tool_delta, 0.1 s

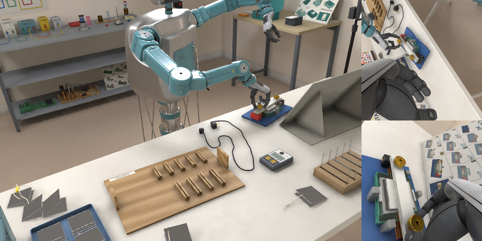R 332 711 1335, 0 100 0, 100 0 -4, 16, tips 17 25 124, 15 68 125, 6 44 69. L 499 514 1741, 67 73 -7, 48 -36 80, 22, tips 15 -28 124, 24 -65 125, 7 -66 125. Base. Camera 785, -3 50 87, 100 6 0

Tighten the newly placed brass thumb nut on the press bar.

R500500500500500500496t485504500i515496500m500500499 L500500500500500500499t500500500i500501500m500501500
